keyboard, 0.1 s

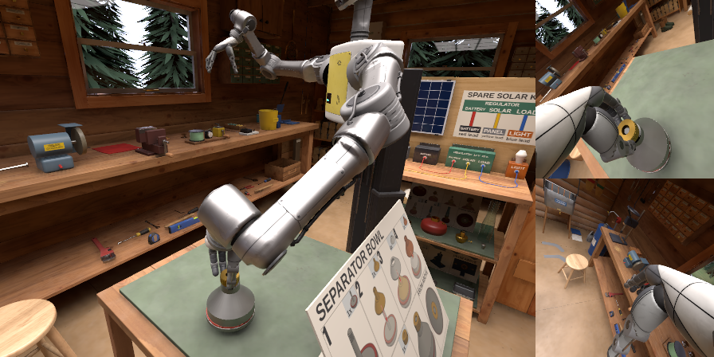R -209 -44 1363, -1 100 0, -99 -1 -12, 104, tips 9 -10 133, 25 112 135, 7 113 135, -11 113 131. L -75 400 495, -1 100 1, 28 1 -96, 33, tips 15 -26 134, 25 -75 136, 6 -74 135, -12 -69 131. Base. Camera 525, 1 33 94, 100 -2 0

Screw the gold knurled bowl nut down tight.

L> a1 r1 e6 x1 thumb 0 5 1 index 0 -4 1 middle 0 -2 0
